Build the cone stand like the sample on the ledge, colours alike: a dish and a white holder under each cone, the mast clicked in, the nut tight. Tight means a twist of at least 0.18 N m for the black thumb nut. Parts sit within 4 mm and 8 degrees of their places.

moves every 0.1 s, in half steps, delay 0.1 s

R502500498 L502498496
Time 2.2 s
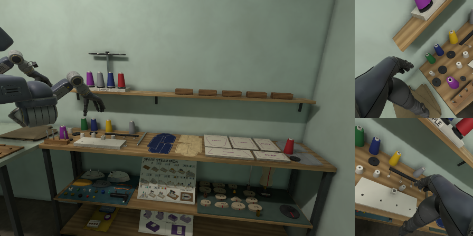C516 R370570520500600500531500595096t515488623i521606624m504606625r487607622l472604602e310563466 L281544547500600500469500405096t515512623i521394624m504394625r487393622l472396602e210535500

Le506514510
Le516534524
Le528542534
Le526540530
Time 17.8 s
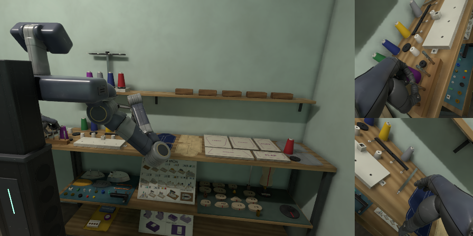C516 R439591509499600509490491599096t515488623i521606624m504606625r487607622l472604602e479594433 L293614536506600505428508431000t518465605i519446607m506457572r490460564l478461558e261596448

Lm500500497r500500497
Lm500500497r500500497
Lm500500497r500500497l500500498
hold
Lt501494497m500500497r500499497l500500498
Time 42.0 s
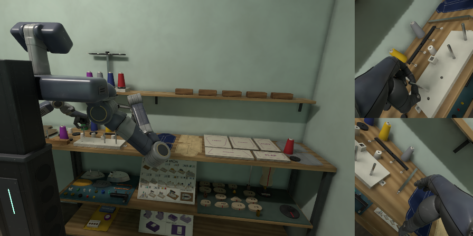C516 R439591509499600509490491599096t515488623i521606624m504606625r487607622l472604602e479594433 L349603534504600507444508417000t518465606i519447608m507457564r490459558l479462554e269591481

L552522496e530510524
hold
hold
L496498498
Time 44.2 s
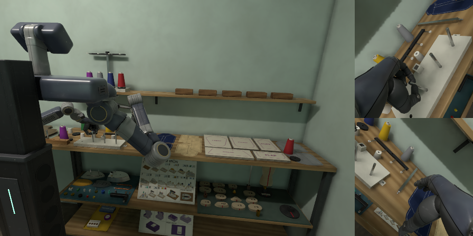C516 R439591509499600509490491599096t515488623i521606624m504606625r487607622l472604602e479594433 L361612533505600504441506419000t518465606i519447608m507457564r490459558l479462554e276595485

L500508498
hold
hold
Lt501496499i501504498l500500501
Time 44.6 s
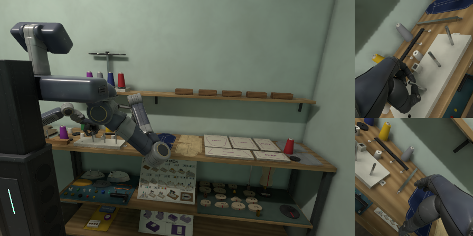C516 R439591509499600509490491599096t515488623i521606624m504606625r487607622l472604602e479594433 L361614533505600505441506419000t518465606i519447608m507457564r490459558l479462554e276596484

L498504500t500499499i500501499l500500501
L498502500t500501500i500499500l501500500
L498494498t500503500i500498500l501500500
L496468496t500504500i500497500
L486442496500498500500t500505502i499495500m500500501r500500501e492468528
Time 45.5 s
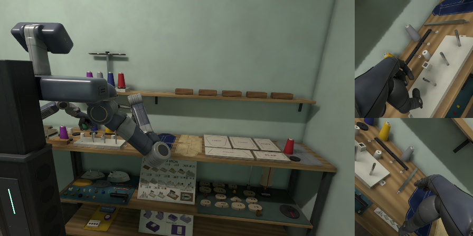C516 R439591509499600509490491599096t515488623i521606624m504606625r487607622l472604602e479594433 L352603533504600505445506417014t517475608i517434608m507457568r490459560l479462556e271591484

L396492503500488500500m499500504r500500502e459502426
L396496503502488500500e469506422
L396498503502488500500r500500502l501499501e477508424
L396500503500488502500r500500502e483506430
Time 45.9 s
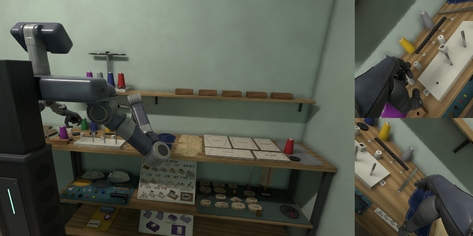C516 R439591509499600509490491599096t515488623i521606624m504606625r487607622l472604602e479594433 L329601534504600506453507412015t517474606i517432608m506457573r490459562l478462558e262592467

L396502503500486502500r500500502l500499501e489504436
L396506503500486500500r500500502e493504440
L398508503500488500500r500500502l500500501e496504446
L398510505500488500500e498502454
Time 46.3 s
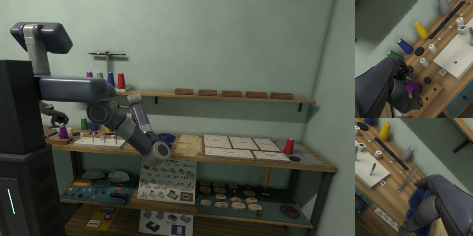C516 R439591509499600509490491599096t515488623i521606624m504606625r487607622l472604602e479594433 L306601535503600507462507408015t518474606i517432608m506457574r490459564l478461559e259593452

L400520505502488500500e504506458
L408526503502488502500e506508464
L444516500500492502500
L482504500
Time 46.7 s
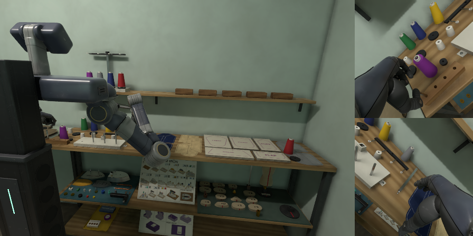C516 R439591509499600509490491599096t515488623i521606624m504606625r487607622l472604602e479594433 L285605536503600507470508405015t518474606i517432608m506457574r490459566l479461560e260595442

hold
hold
hold
hold
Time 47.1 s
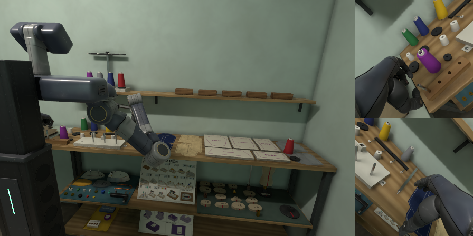C516 R439591509499600509490491599096t515488623i521606624m504606625r487607622l472604602e479594433 L282606536502600507471508404015t518474606i517432608m506457574r490459566l479461560e260595442

hold
L502498498
hold
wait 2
L502520496t500495500i501505500
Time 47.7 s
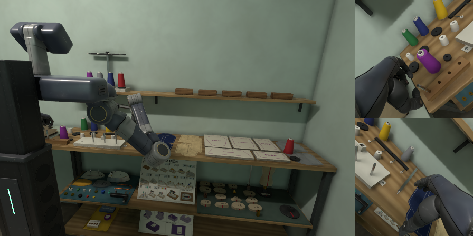C516 R439591509499600509490491599096t515488623i521606624m504606625r487607622l472604602e479594433 L282606536502600507471508404015t518474606i517432608m506457574r490459566l479461560e260595442

L502538496
L502536498502498498500i501505500
L500524500t500498500i500505500
L500512500500500500500i500505500
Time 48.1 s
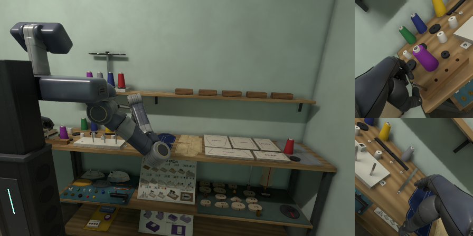C516 R439591509499600509490491599096t515488623i521606624m504606625r487607622l472604602e479594433 L283612536503600508472508404009t518470607i518436608m506457574r490459566l479461560e263598440

Lt500499500i500505500
Lt500497500i501505500
Lt500496500i501505500
Lt500496500i501505500
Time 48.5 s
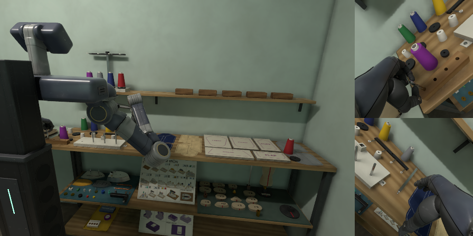C516 R439591509499600509490491599096t515488623i521606624m504606625r487607622l472604602e479594433 L283614536503600508472508404005t518469607i518441608m506457574r490459566l479461560e264599440

Lt500497500i500505500
Lt500497499i500505499
Lt500500498i500502498
Lt501497497i501504496m500499498r500500498l500499498
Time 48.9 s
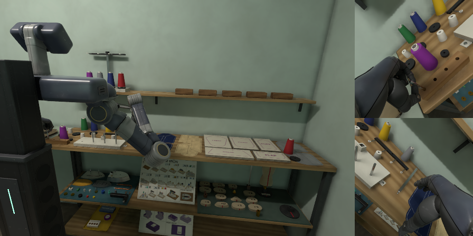C516 R439591509499600509490491599096t515488623i521606624m504606625r487607622l472604602e479594433 L283614536503600508472508404000t517465607i519446609m506457574r490459566l479461560e264599440

L500500498t501495497i501505496m500500497r500500497l501500497
hold
Lt500494498i501506498m500500497r500500497l501499497
Ll502501499
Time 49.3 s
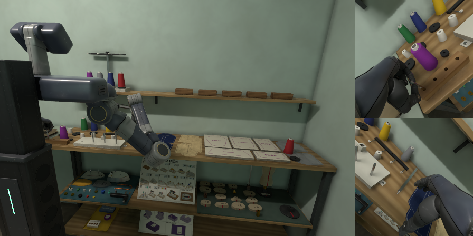C516 R439591509499600509490491599096t515488623i521606624m504606625r487607622l472604602e479594433 L283614536503600508472508404000t518465606i519446607m506457571r490459563l479461557e264599440

hold
Ll501501500
Ll501501500
hold
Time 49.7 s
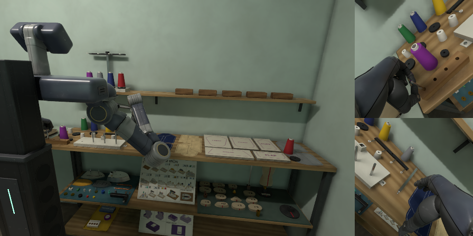C516 R439591509499600509490491599096t515488623i521606624m504606625r487607622l472604602e479594433 L283614536503600508472508404000t517465606i519447608m506456569r490459561l480462556e264599440

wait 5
L500476498
L502454498
L514444498500502500500
L530446496500504500500e472468526
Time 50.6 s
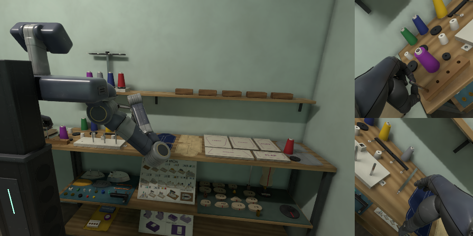C516 R439591509499600509490491599096t515488623i521606624m504606625r487607622l472604602e479594433 L283609536503600508472508404000t517465606i519447608m506456569r490459561l480462556e262597441

L560458497500506500500
L588474497500506500500
L602488497500508500500
L604498497500508500500e504498550
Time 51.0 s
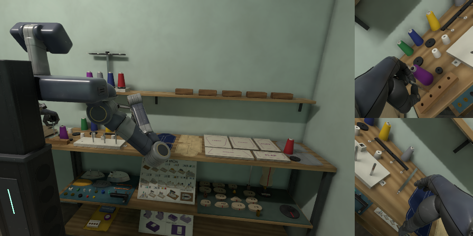C516 R439591509499600509490491599096t515488623i521606624m504606625r487607622l472604602e479594433 L295600536503600508468508406000t517465606i519447608m506456569r490459561l480462556e258593448

L602504497500508500500e508498552
L602508495500508500500e514502556
L602512495500510498500e521506560
L600516497500510498500e525508560
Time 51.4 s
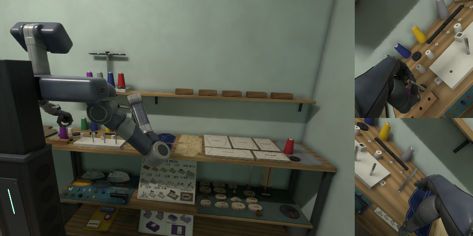C516 R439591509499600509490491599096t515488623i521606624m504606625r487607622l472604602e479594433 L321601535503600507462508408000t517465606i519447608m506456569r490459561l480462556e260593460

L596526497500508500500e532512556
L588532495502508500500e534514544
L554522494
hold
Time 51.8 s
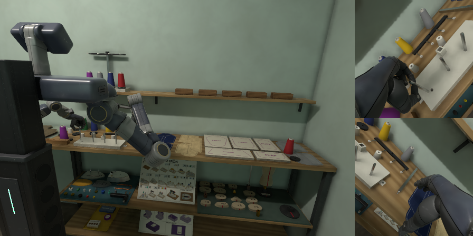C516 R439591509499600509490491599096t515488623i521606624m504606625r487607622l472604602e479594433 L341607535504600507456508411000t517465606i519447608m506456569r490459561l480462556e266595472

hold
hold
hold
hold
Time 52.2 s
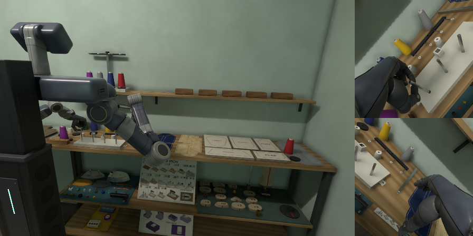C516 R439591509499600509490491599096t515488623i521606624m504606625r487607622l472604602e479594433 L341607535504600507456508411000t517465606i519447608m506456569r490459561l480462556e267595473

hold
L498498500
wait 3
L500502498
L500506496
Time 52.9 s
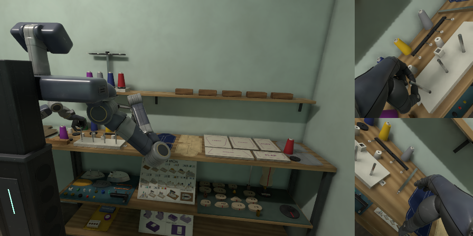C516 R439591509499600509490491599096t515488623i521606624m504606625r487607622l472604602e479594433 L341607535504600507456508411000t517465606i519447608m506456569r490459561l480462556e267595473

L500508494
L500508496
L500506498
L500504498
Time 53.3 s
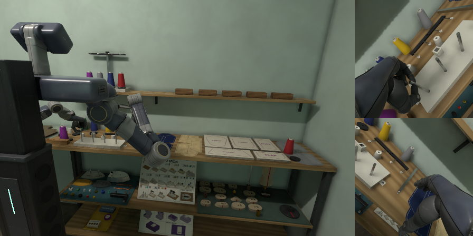C516 R439591509499600509490491599096t515488623i521606624m504606625r487607622l472604602e479594433 L341609535504600507456508411000t517465606i519447608m506456569r490459561l480462556e268596471

L498504498
L498508498
L500510498
L500510498
